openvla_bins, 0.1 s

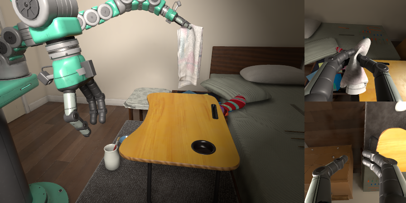R -134 48 423, 22 91 34, 18 -38 91, 34, tips 0 -26 145, 12 25 146, -12 25 147. L 208 -420 1080, 84 54 5, -19 38 -91, 2, tips 0 9 145, 12 -8 148, -12 -13 143. Camera 661, -1 -92 -38

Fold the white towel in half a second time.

128 128 128 128 128 128 70 128 128 128 128 128 128 128 128 128 128 128 128 128 128 128 0 128 128 128 128 128 128 128 128 128
